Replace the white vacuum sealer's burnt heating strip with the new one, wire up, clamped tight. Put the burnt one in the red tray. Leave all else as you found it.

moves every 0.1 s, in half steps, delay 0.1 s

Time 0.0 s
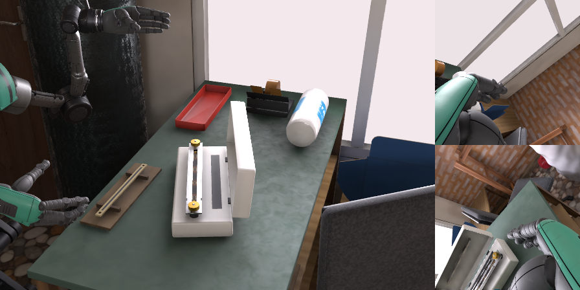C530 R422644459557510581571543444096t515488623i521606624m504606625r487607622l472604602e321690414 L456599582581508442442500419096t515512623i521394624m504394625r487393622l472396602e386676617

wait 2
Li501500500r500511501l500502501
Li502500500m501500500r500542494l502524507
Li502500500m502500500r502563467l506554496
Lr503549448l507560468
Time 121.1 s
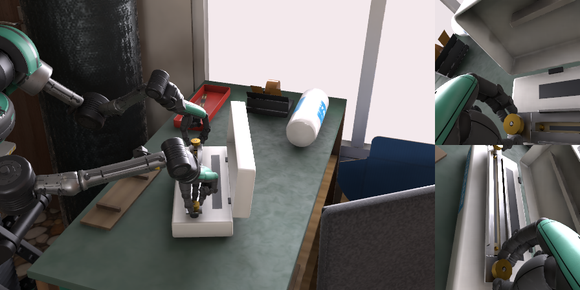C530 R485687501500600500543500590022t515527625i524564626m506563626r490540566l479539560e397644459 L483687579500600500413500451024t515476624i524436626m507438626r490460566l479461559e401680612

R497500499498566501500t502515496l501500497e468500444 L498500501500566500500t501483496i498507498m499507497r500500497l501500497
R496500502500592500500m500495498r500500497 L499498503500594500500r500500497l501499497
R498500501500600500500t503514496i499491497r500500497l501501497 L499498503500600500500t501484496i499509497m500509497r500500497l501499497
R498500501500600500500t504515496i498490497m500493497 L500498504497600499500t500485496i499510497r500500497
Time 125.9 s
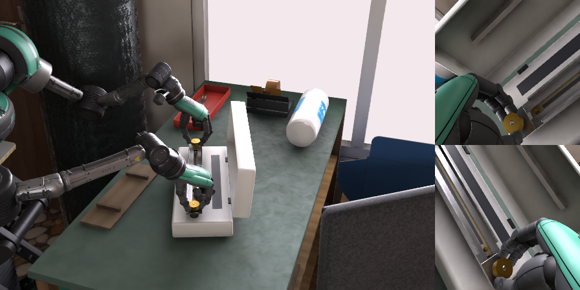C530 R485687500500600500590501543019t513529625i524563626m506562625r490540561l479540555e391643448 L484687579499600500402499518020t516471624i524435625m506438625r490460561l479460555e398679624

R498500501500608500500i498489497l500501498 L501496502497608499500r500499497l500500498
R498500501498612501500r500501498l500501498 L501496502498612501500m499508497l500500498
R499500503498614501500m500492497l500501498 L501498502498614501500
R500500500496616502500 L501498502497614499500t499486496i498509497r500499498l500499499
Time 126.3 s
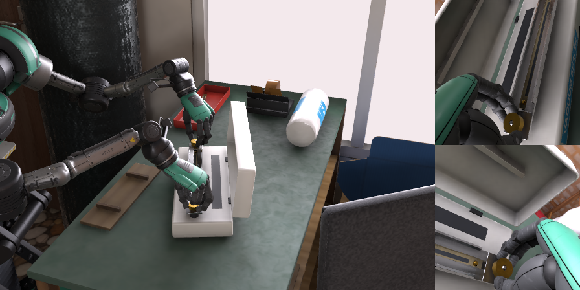C530 R485688500500600501595500469019t514529624i524563626m506562625r491540558l479541553e393642452 L484687579499600501441499581019t516471624i525435625m506438625r490460558l479460553e400673629

R500498500496616502500i498488496r499501499l500501498e546494602 L501498502497614499500
R498498501496616502500 L500498500498614501500
R498498501496602502500 L500496500500602500500t499487496i498510497r499499499l500499499
R498498501498562501500r500501499 L499494503500562500500
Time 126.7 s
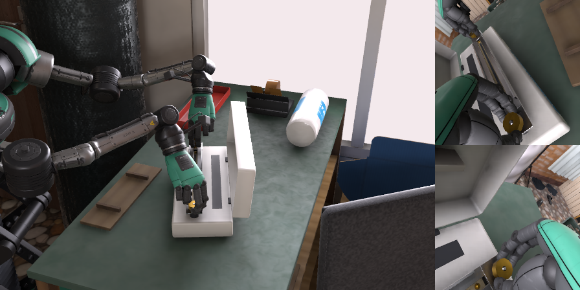C530 R485688500501600501544500410019t514529624i524562626m506561625r490541557l478542551e402641471 L484687579500600500516500599019t516471624i524435625m506438625r490459557l479459552e412661621

L499496503500524500500
L499496503
hold
Rt504513497i499493498m500495498r500501500 Lt499492498i499507498m500505498r500499500
